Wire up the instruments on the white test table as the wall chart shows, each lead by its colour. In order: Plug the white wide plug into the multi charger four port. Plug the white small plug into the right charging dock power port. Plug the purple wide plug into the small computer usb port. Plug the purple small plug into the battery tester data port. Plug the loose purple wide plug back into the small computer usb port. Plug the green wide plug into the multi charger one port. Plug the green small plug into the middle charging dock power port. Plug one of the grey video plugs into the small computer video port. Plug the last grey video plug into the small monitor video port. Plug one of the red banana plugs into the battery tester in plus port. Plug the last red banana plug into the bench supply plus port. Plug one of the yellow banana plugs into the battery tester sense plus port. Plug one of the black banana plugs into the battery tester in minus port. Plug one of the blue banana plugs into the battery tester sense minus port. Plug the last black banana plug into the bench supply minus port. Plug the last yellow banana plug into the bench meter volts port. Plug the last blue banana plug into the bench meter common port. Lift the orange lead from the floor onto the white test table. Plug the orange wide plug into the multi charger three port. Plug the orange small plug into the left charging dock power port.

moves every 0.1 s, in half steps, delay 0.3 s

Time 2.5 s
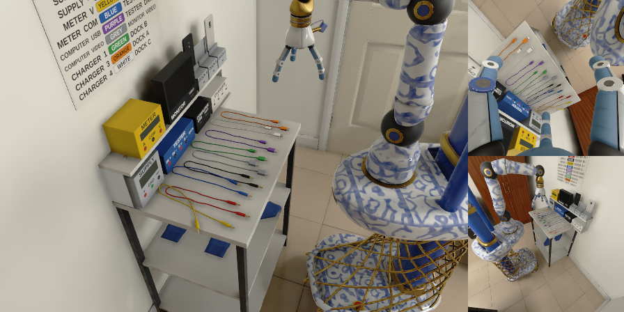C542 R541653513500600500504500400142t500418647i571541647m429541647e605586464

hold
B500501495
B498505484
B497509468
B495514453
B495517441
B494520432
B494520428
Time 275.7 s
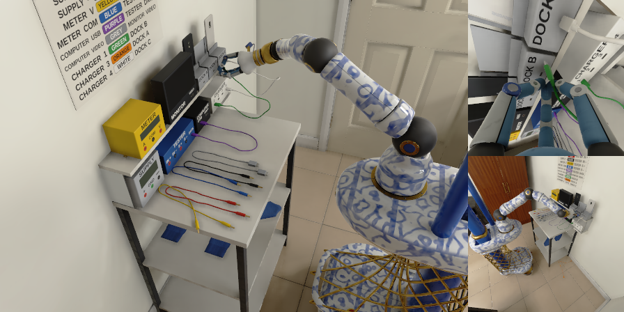C542 R477687577411541519534588468000t500491646i505507644m496503643e554631493

R498500499t500505500m501499502
R500500500t500507499i495497499m503497500
Rt500508499i494496499m505496500
Ri493496498m505496499
Ri492495498
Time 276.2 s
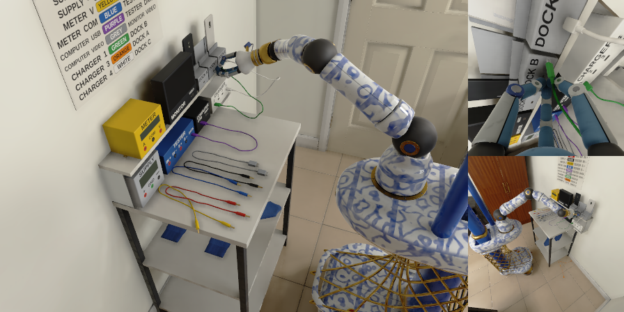C542 R475687577411541521534589468000t500492648i508505648m495504647e553631492

Rt500511495i490494495m509493495
Rt500515492i485491491m514490491
Rt500518490i481489487m519488487
Ri481489487
hold
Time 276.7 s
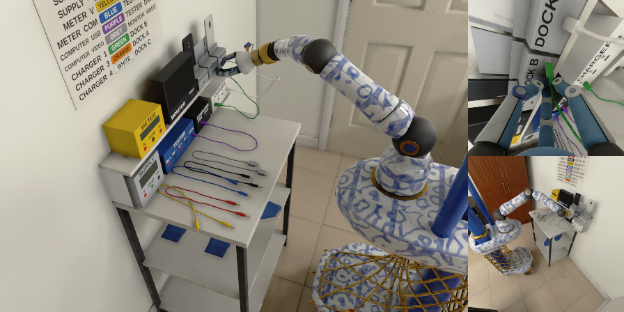C542 R475687577411541521534589468000t500494650i507504650m495504649e553631492

hold
hold
hold
hold
hold
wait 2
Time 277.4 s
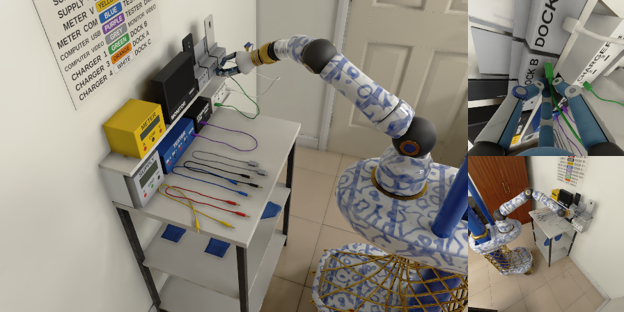C542 R475687577411541521534589468000t500495649i507504649m496504649e553631492

hold
hold
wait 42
R502498497
R506498492500500497500
R512500484498500496500
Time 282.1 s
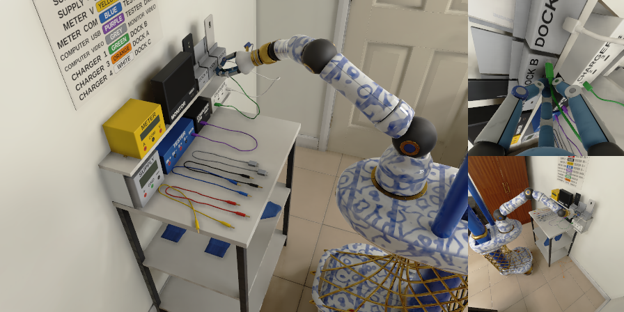C542 R475687577411541521534589468000t500495649i507504649m496504649e553631492

R517502475496500492500
R523504465496500489500
R528506458494500488500
R531510455494500488500
R529514457493500487500
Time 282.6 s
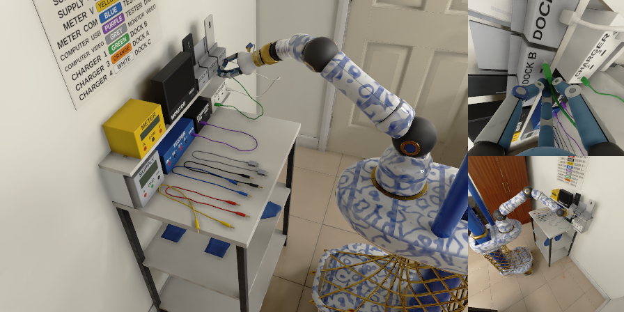C542 R478687574413544520536587467000t500495649i507504649m496504649e553628490

R528518458494498485500
R527522460494498485500
R526528462494500485500
R521530463494500488500
R514526476496500489500
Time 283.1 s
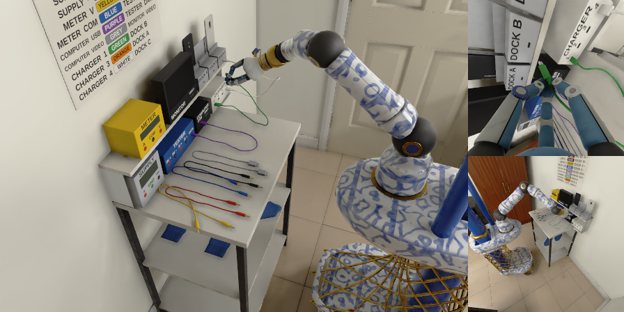C542 R485691563418554518545581463000t500495649i507504649m496504649e554620481

R508518486
R504508495498498496500
R501502498
hold
hold
